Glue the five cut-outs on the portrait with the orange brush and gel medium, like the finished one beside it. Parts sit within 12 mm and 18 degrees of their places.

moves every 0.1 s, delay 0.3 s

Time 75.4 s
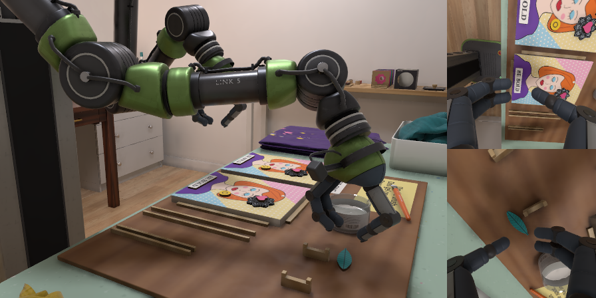C515 R550570388500600500438499579032t500476628i512525630m488525630e454509413 L499542470500600500587500451029t500523629i512478630m488478630e433532532

R499508500
hold
hold
hold
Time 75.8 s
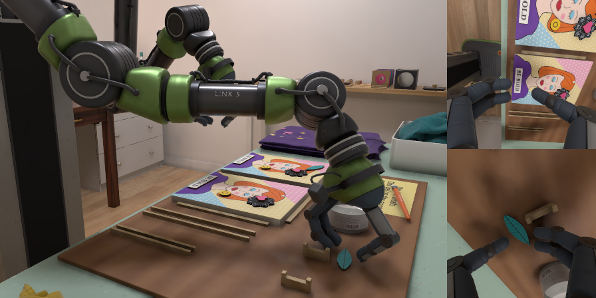C515 R550576388499600500437499578036t500473629i512526631m488526631e454509413 L499542470500600500587500451029t500523629i512478630m488478630e433532532

hold
hold
R499501500
hold
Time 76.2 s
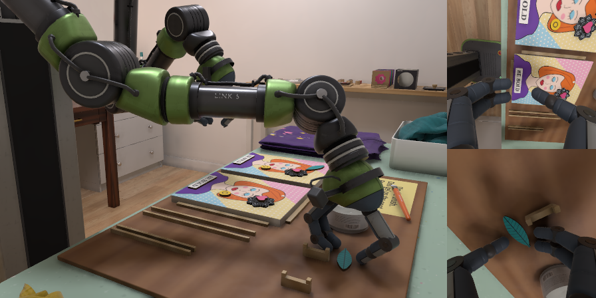C515 R550577388500600500437500577036t500473629i512526631m488526631e454509413 L499542470500600500587500451029t500523629i512478630m488478630e433532532

hold
hold
Rt500504501i500495500m500495500
R499502500
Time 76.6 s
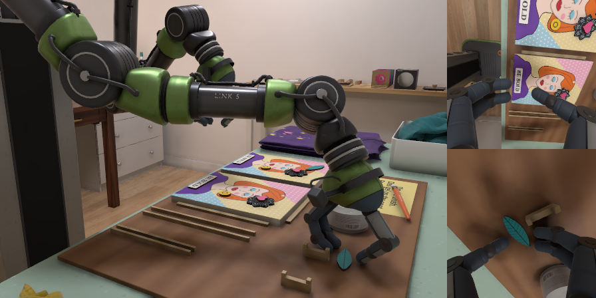C515 R550577388500600500437500578036t500473629i512526631m488526631e454509413 L499542470500600500587500451029t500523629i512478630m488478630e433532532

Rt500505501i500495500m500495500
Rt500505500i500495500m500495500
Rt500505500i500495500m500495500
Rt500505500i500495500m500495500
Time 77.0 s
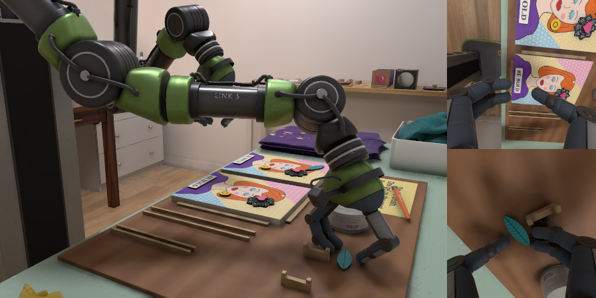C515 R550577387500600500437500578030t500476630i512522631m488522631e454509413 L499542470500600500587500451029t500523629i512478630m488478630e433532532

Rt500505500i500495500m500495500
Rt500505500i500495500m500495500
Rt500505500i500495500m500495500
Rt500505500i500494500m500495500
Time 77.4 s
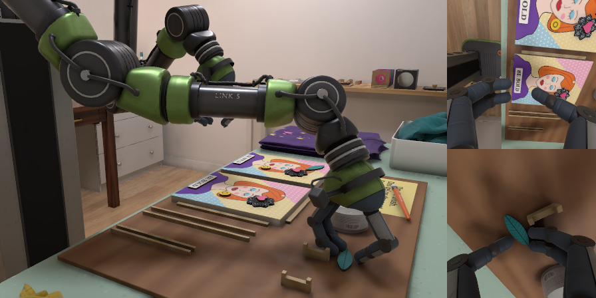C515 R550577387500600500437500577020t500480630i512517631m488517631e454509413 L499542470500600500587500451029t500523629i512478630m488478630e433532532

Rt500505500i500494500m500499500
Rt500499500i500494499
R498500501t500502499i500498498m500498499
R498498501t500504498i500497497m500497498
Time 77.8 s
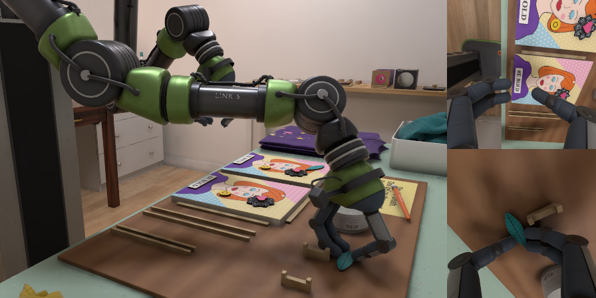C515 R550577387500600500437500577010t500485629i512511631m488512631e454509413 L499542470500600500587500451029t500523629i512478630m488478630e433532532

R498494500
R498489500t500504498m500497499
R499479500t500504498i500496498m500497499
R499472500t500504498i500495498
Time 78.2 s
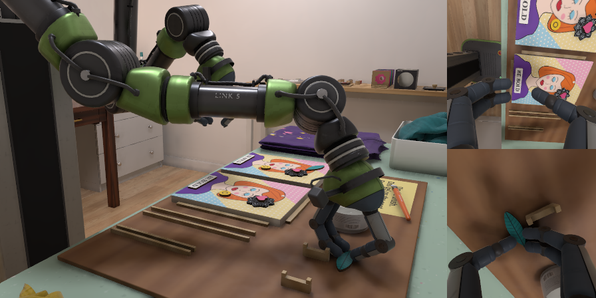C515 R550576388500600500437500577009t500485629i512510631m488511630e454509413 L499542470500600500587500451029t500523629i512478630m488478630e433532532

R499472501t500505498m500497499
R499477500
R499486500t500502499
Rt500502499m500499500
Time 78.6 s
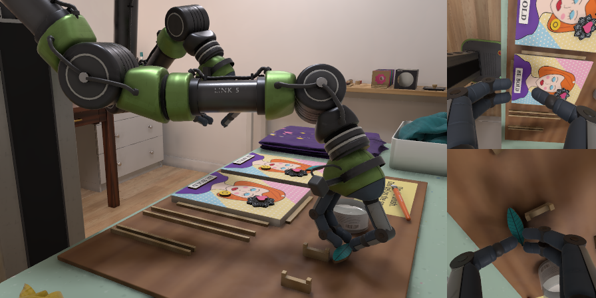C515 R550570388500600500437500578004t500487628i512509630m488508629e453510413 L499542470500600500587500451029t500523629i512478630m488478630e433532532

Rt500502499i500498499m500498499
Rt500502503i500498502m500497502
Rt500502503
Rt500502502
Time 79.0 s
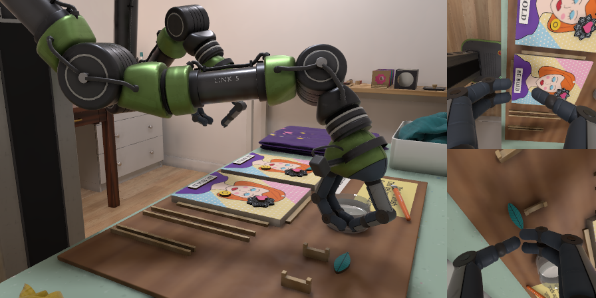C515 R550565388500600500437499577000t500490627i512506629m488506629e453510413 L499542470500600500587500451029t500523629i512478630m488478630e433532532

Rt500490500i500512500m500512500
R498499500500499500500t500482500i500519500m500519500
R496499499t500476502i500525502m500525502
R495499499t500474513i500529513m500528513
